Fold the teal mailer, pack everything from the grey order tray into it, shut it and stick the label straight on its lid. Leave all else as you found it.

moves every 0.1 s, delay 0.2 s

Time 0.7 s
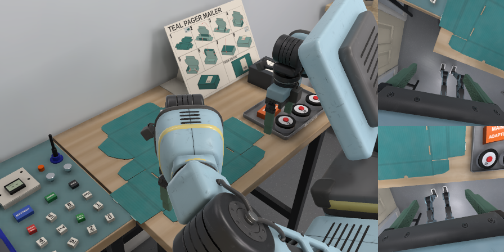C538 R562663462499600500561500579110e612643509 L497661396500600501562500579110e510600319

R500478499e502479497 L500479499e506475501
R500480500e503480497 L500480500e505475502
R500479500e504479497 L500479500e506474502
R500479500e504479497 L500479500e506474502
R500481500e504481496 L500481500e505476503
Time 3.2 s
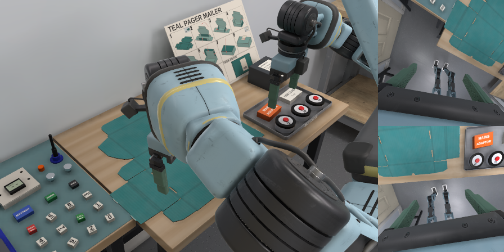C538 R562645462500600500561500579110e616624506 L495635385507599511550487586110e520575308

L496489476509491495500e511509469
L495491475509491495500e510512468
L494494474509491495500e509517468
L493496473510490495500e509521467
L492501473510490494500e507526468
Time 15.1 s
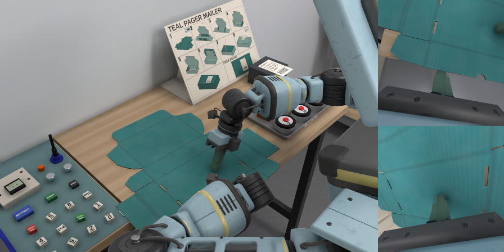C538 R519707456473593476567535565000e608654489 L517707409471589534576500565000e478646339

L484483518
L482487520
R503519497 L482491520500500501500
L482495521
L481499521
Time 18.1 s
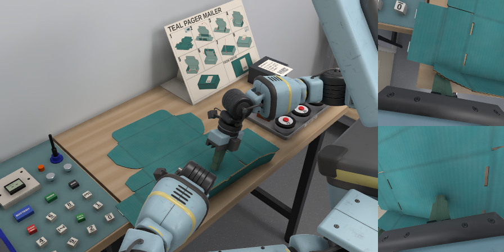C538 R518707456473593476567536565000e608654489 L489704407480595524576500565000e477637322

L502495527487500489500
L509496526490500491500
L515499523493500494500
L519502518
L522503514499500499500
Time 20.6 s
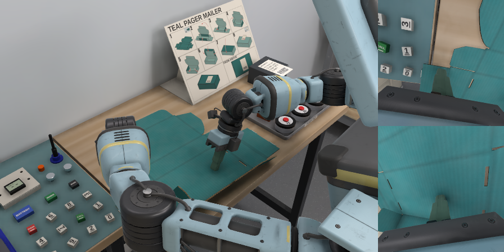C538 R518707456473593476567536565000e608654489 L457703430500600500576500565000e481637357

hold
L499502501
hold
hold
hold
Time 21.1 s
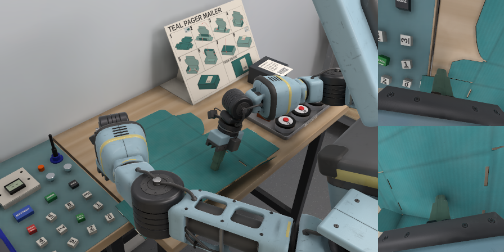C538 R518707456473593476567536565000e608654489 L452704434500600500576500565000e484638365

hold
L498502502
L498503502
hold
hold
hold
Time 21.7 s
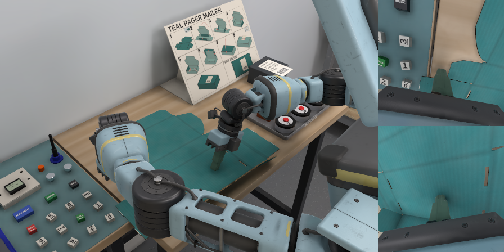C538 R518707456473593476567536565000e608654489 L452704435500600500576500565000e485639366

L499502501
L499504501
L499506502
L498507502
L498506502
L499506502
L499506503
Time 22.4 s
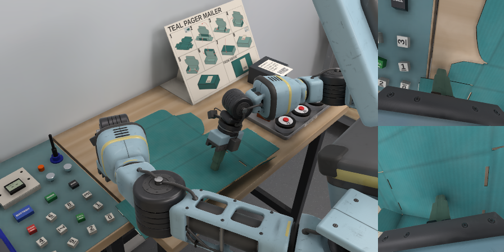C538 R518707456473593476567536565000e608654489 L452706435500600500576500565000e485640367

L499506502
L499506502
L499501501
hold
hold
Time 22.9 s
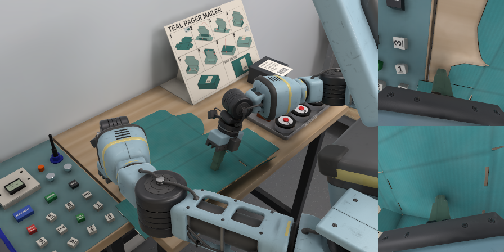C538 R518707456473593477567536565000e608654489 L452708435499600500576500565000e486641368

hold
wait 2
L503502505500500499500
L507503510
L505502508
L502500505
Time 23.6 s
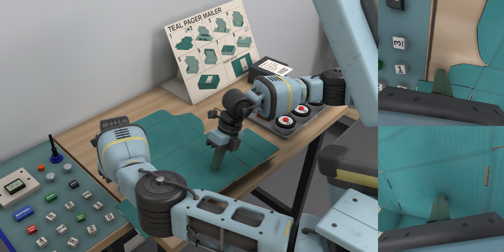C538 R518707456473593476567536565000e608654489 L453708437500600500576500565000e487641369

L502496503
L502491504
L504485506
L507479509500500499500
L511478512
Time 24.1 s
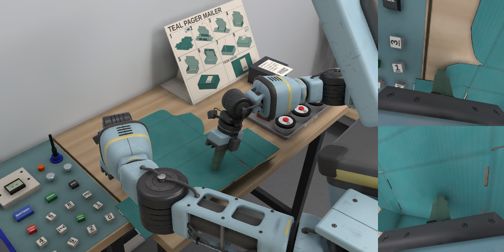C538 R518707456473593476567535565000e608654489 L454706437500600500576500565000e486640369

L514481514
L517486517
L519492519
L521499521
L519502520e508498512
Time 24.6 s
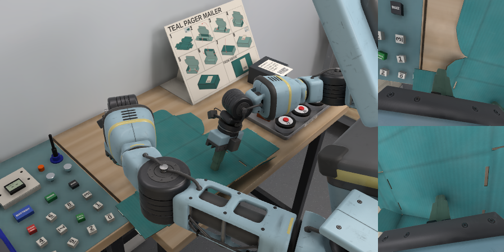C538 R518707456473594477567535565000e608654489 L459694441500600499575501566000e487635371

L518503518e508498512
L517506517e509501512
L517511516
L515515514
L512519512
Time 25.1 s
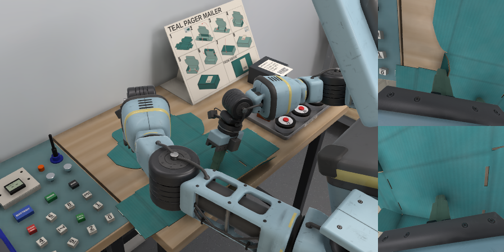C538 R518707456473593476567536565000e608654489 L471695452500600500576500565000e493635380

L509521510
L505519506
L502514503
L500509501
R503516498 L498501500
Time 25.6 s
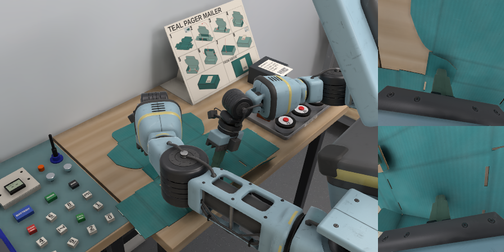C538 R518707456473593476567536565000e608654489 L476703457500600500576500565000e496639384

R505499499 L491484494
R507479501500500497500 L482469487
R510461504502501497500 L473471478
R516454506504501496500 L472479473e485486478
R525462506506501492500 L482475477e486484479
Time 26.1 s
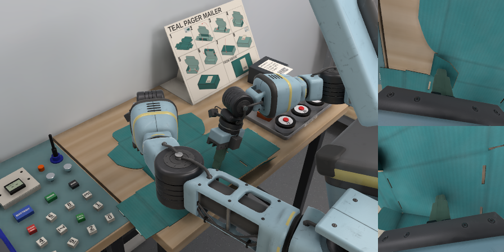C538 R520704457476594476568534565000e608652490 L472698454500600500576500565000e493637381

R533471505507502490500 L498465486501500499500e489481481
R542485503508502489500 L522473493504500495500e488489478
R547495502509502489500 L539483498508500491500e488497475
R549503500509502488500 L548495499508500489500e489505476
R545501500508502490500 L548496500509500489500
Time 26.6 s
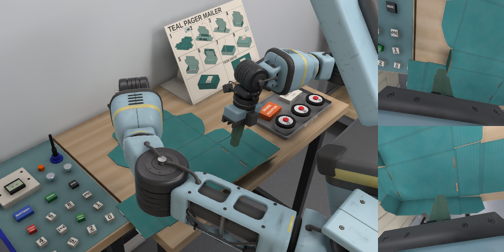C538 R535685459488599488573517566000e613638495 L469682445503600503576495565000e486628368

R530503499505502493500 L548508500509500488500
R511501500 L544517501509500489500
L536531500506500492500
L529540500503500495500
L522545500e502521499
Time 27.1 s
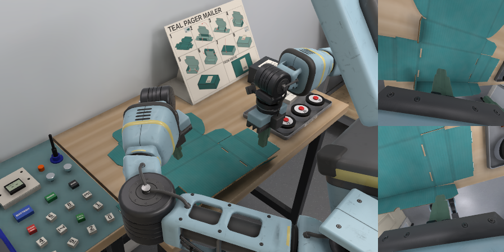C538 R553685459501600500576499565000e619636498 L496685444524595520572469562000e481637356

R500501500 L517545500e503519502
L509535500e503515502
L503522500
L500510501
hold
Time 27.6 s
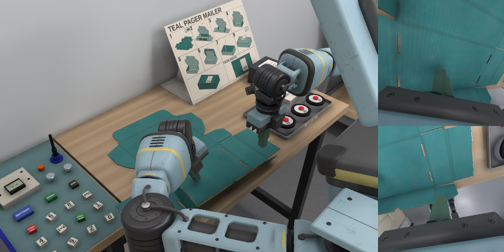C538 R553686459502600500576499565000e619636498 L505705444526594522571466561000e482645357

hold
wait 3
L500505500
L500508500
L500510500
L500513500
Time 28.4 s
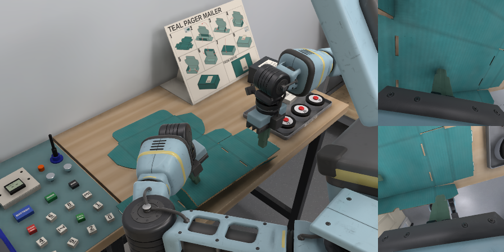C538 R553686459501600500576499565000e619636498 L505707444526594522571466561000e482646357

L500514500
hold
hold
R512503492504500504500 L500515499
R525507483509500508500 L500517499
R528513482512500510500 L500518499
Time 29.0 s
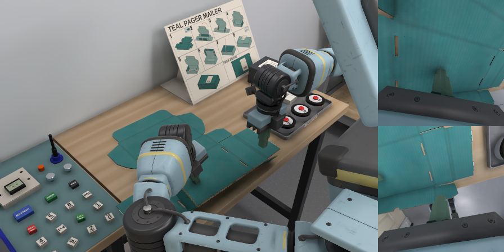C538 R553686459501600500576499565000e619636498 L505707444526594523571465561000e482647357

R521519487512500510500 L500519500
R507527497511499510500 L500520500
R495532508510499510500
R489531519508500507500
R488525526505500504500
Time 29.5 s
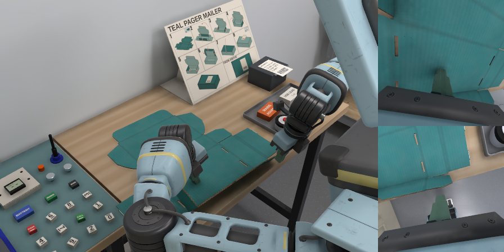C538 R564696452482596522576499565000e624642499 L505707444527594523571465561000e482647356

R487513528500500501500
R485503527496500497500
R481497523492500492500
R477496517488500489500
R474495510486500489500
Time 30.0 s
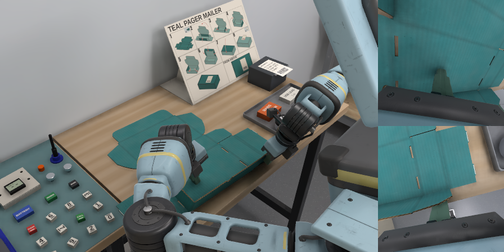C538 R559704463479594525576500565000e628644500 L505707444527594523571465561000e482647356

R472495503486500489500
R473496495489500491500
R474498490493500494500
R478501485
R482503481e479499489
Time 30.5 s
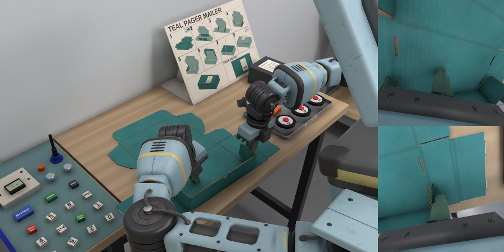C538 R546702466498600503576500565000e617642496 L505707444527594523571465561000e482647356

R488504477e483499491
R493504477
R497505480
R500503487 L500521500
R500502494
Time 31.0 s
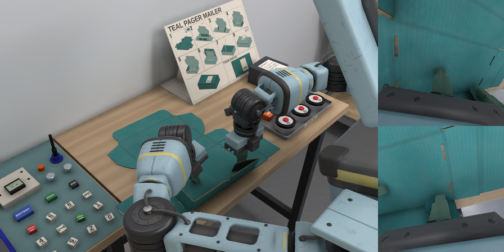C538 R538703455500600500576500565000e606642491 L505707444527594523571465561000e482647357

R499502501
R499500518
R502497535
R512496539
R521498536501500501500
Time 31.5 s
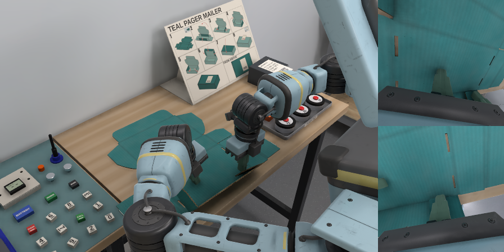C538 R539703453500600501576500565000e606643491 L505707444527594523571465561000e482647357

R521498539
R515496544500500500500
R504498547499500499500
R493502548
R485505548
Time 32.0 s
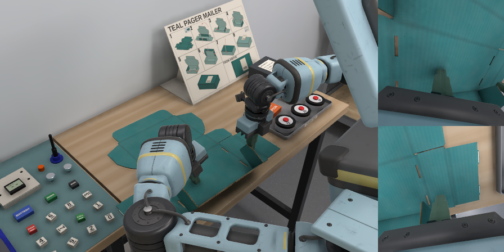C538 R548700477499600501576500565000e623640499 L505707444527594523571465561000e482647356

R481506546500500499500
R476509544
R474510538500500499500
R482508523
R492504509500500500500
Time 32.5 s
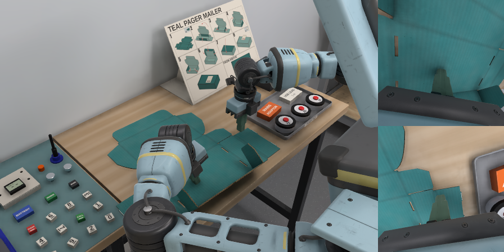C538 R540703501500600500576500565000e614641495 L505707444527594523571465561000e482647357

hold
hold
hold
hold
R498503502
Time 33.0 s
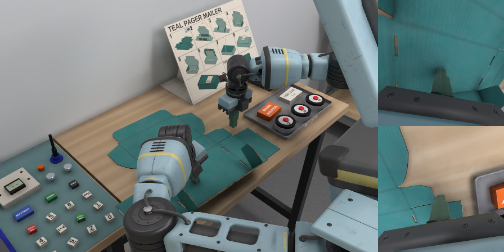C538 R537704505500600500576500565000e612642494 L505707444527594523571465561000e482647357

R496503503
R496503503
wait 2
R498503502
R498505502
R498507502
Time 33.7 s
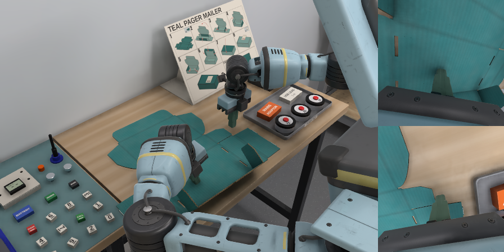C538 R536704505500600500576500565000e612642494 L505707444527594523571465561000e482647357

R498507502
R498507502
R498507502500501500500
R497507502
R497507502
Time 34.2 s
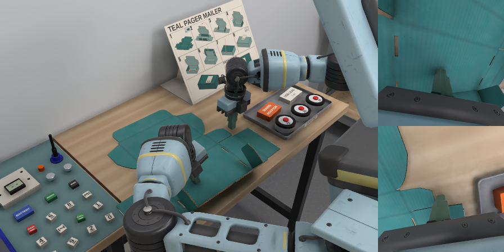C538 R536706505500600500576500565000e611643494 L505707444527594523571465561000e482647357

R498507501
R498507502
R498502502
hold
hold
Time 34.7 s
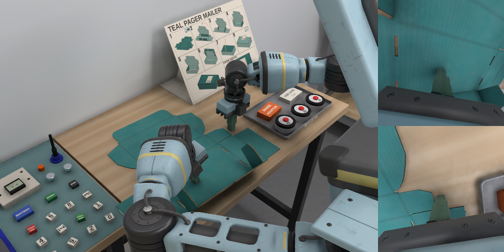C538 R536708505500600500576500564000e611644493 L505707444527594523571465561000e482647357

R499502502
hold
hold
R498502501
R494503498
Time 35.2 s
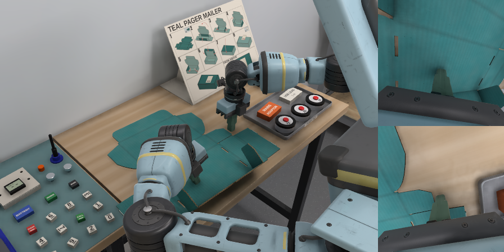C538 R536708505500600500576500564000e611644493 L505707444527594523571465561000e482647357

R490503495499501499500
R491503496
R495501499 L500521499499500500500
R495497499
R494492498
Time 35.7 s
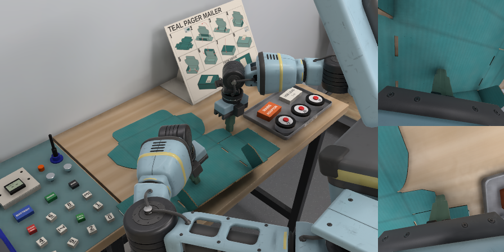C538 R534708504501600500577499564000e608644492 L505707444527594523571465561000e482647356

R492484497
R489479494
R485478491
R483482488
R479487486
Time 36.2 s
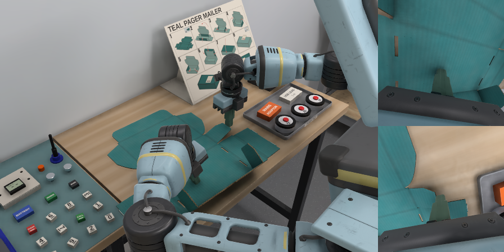C538 R533700503502600500577498563000e608641492 L505707444526594524571465561000e482647356

R477493484 L501522500
R475499483
R477502485500500501500
R478504486 L500522499
R480507486
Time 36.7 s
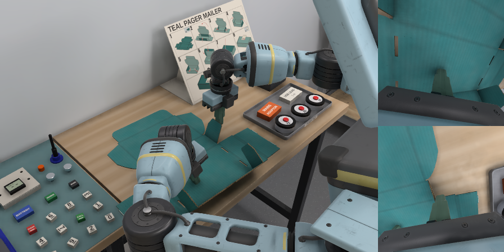C538 R523694495501600500577499564000e600637487 L505707444527593524571464561000e482647356

R481511487
R482515488
R485520491
R488523494
R492520497
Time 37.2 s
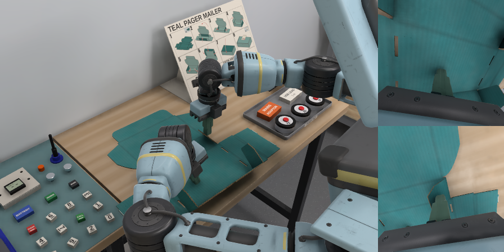C538 R513699487500600500577500564000e590639479 L505707444527593524571464561000e482647356

R495515499
R497509501
R499501502
R506484508
R514471516
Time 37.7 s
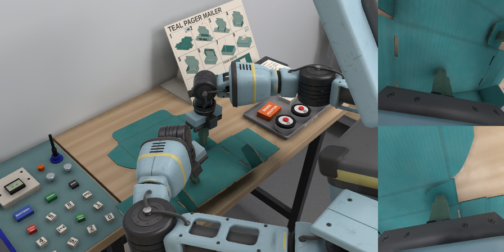C538 R511706485500600500577500564000e587643475 L505707444527593524571464561000e482647356

R524473524
R529482527499502499514
R520484520499510499512
R507481509498520499525
R500485502498528499500
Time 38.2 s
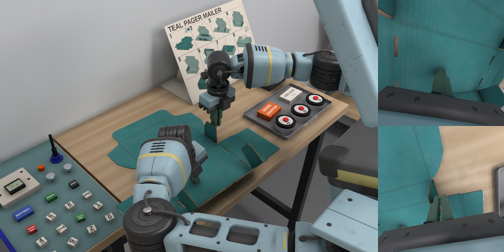C538 R522694495500600500579500561013e597637485 L505707444527593524571464561000e482647356

R498491502498534499532
R498494502497537498500
R497496500497537498523
R495499498498536499500
R494502497498536499523
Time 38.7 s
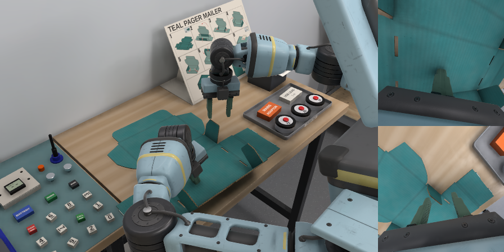C538 R523686495501600495600499507056e599634487 L505707444527593524571464561000e482647356

R494504496497537499500
R494505496497537499523
R494505496498536499500
R494505496498533499500
R496504498498521499500
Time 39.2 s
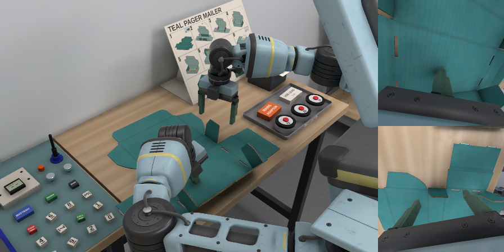C538 R521686492498600491581496442105e598635486 L505707444527593524571464561000e482647356

R497503501499508499500
hold
hold
R499514501
R499526500
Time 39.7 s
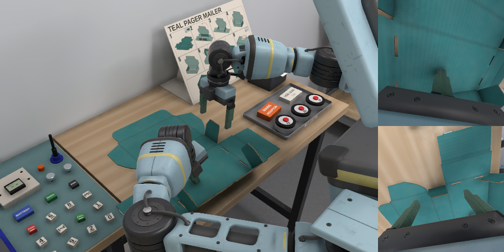C538 R520687491497599490564494423105e597635486 L505707444527593524571464561000e482647356

R500531499
R501526498
R503517496
R505505494
R506497494
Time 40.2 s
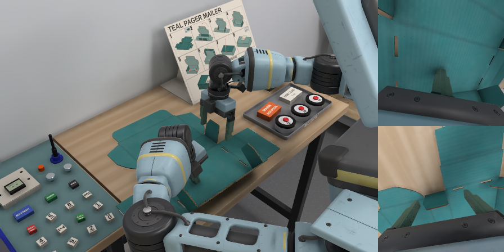C538 R521699489497599490564494423105e598641486 L505707444527593524571464561000e482647356

R505493494
R505493493
R506493492498500498500
R507493491496499497500
R507494491495499496500
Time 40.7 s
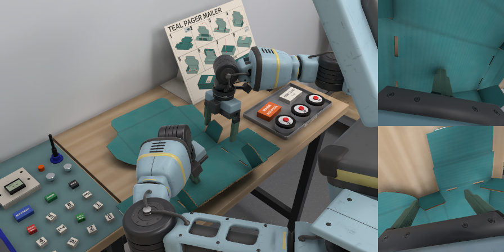C538 R524695486497600491564495423106e603640489 L505707444527593524571464561000e482647356

R507495491495499495500
R508495490495499495500
R508497489494499495500
R508498489495499495500
R509500489
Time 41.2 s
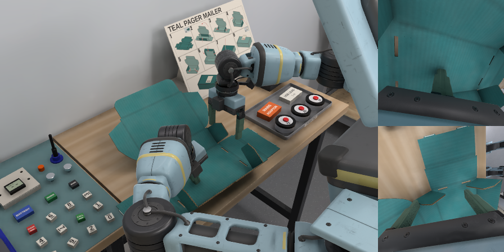C538 R528690482501599485564488424106e604639490 L505707444527593524571464561000e482647356

R509502488497500498500
R509504489497500498500
R509505489
R509507489
R509508490498500498503
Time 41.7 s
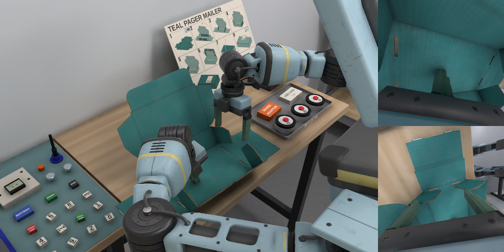C538 R532689476503598483564485425105e607639492 L505707444527593524571464561000e482647356

R508508490496499496500
R507508492495499495500
R504510494499500499500
R501512497503500503500
R499511501503500502500
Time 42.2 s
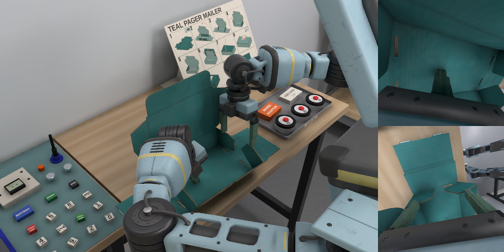C538 R537689471505598481564482425108e610640493 L505707444527593524571464560000e482647356

R497510504501500500485
R496512505
R496513505500500499473
R497512504501500500500
R497510503502501501491
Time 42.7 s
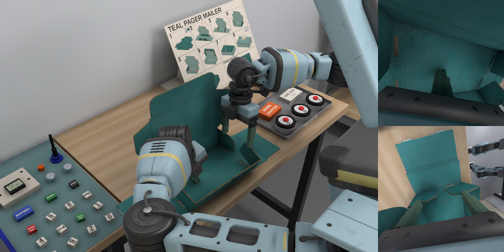C538 R536692472500599487564490424080e611640494 L505707444527593524571464560000e482647356

R497511503502501501500
R498510502502500501495
R499511502502500501500
R499510502502500501497
R499510501502500501500
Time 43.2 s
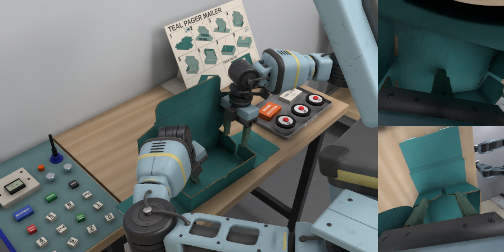C538 R535693473496600491563496423065e612641494 L505707444527593524571464561000e482647356

R499510501502500501500
hold
hold
R500510500
R500510500500500499497
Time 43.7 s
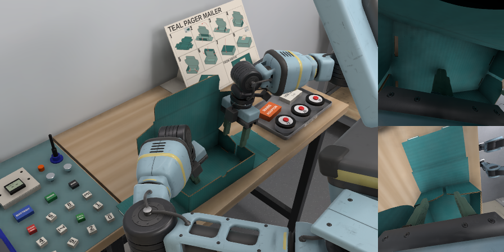C538 R534693474492600495563501422061e613640495 L505707444527593524571464560000e482647356

hold
hold
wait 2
L500501499
L498479498
L494460497498500501500
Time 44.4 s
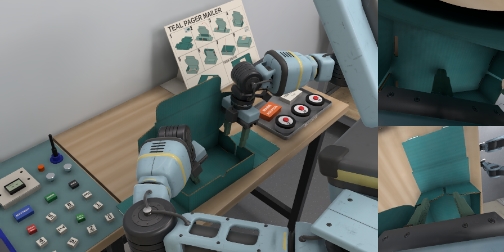C538 R534693474492600496563502422057e613641495 L505707444527594523571465561000e482647356

L489451494498500503500e496471497
L482457489495500505500e497470496
L473465484493500508500e497473495
Re499501500 L465479479492500509500e497480492
L460492474491500509500e497487489
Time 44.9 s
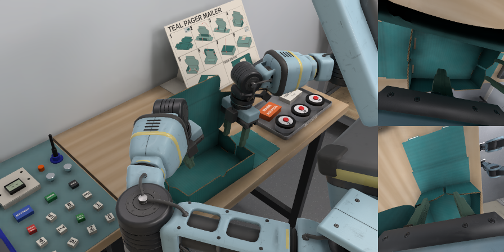C538 R534693474492600496563502422058e613640495 L497684439519597517574475563000e480633354

L457497472491500509500e497491488
L458501472492500509500e497494487
L460506470493500507500e497497483
L462510468494500506500e497500479
L465515466e496504474
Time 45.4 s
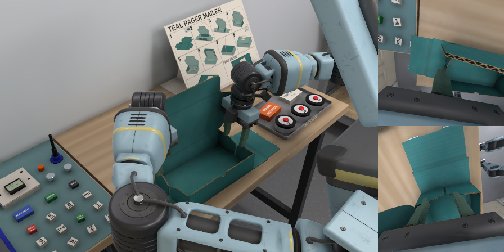C538 R534693474492600496563502422058e613640495 L477682426504600504576495565000e478629348

L469517467e496506473
L481511479
hold
hold
hold
